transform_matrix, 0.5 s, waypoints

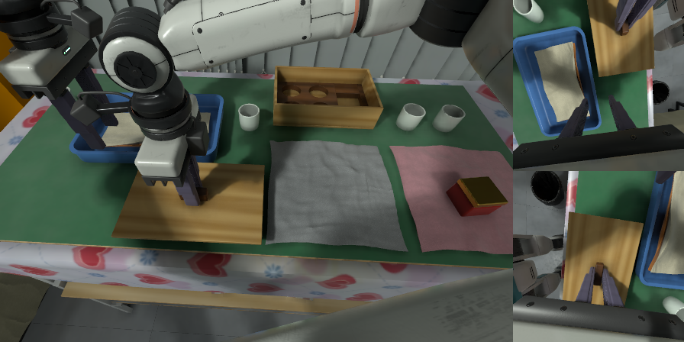R 400 43 72, 0 0 -100, 96 -26 0, 18. L 534 188 128, -1 0 -100, -96 27 1, 49. Base. Head -12 53. Camera 142 -16 458, 58 -13 -80, -22 -98 0
right matrix: 0.264 0.964 0.000 0.400 0.964 -0.264 0.002 0.043 0.002 0.000 -1.000 0.072; gripper: 0.018
left matrix: -0.270 -0.963 -0.006 0.534 -0.963 0.270 0.004 0.188 -0.003 0.006 -1.000 0.128; gripper: 0.049
base: 0.000 0.000 0.000
head: -0.217 0.930

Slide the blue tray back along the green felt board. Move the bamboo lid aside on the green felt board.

right matrix: 0.264 0.964 0.002 0.400 0.964 -0.264 0.004 0.046 0.004 0.001 -1.000 0.049; gripper: 0.013
left matrix: -0.269 -0.963 -0.005 0.534 -0.963 0.269 0.005 0.188 -0.004 0.006 -1.000 0.128
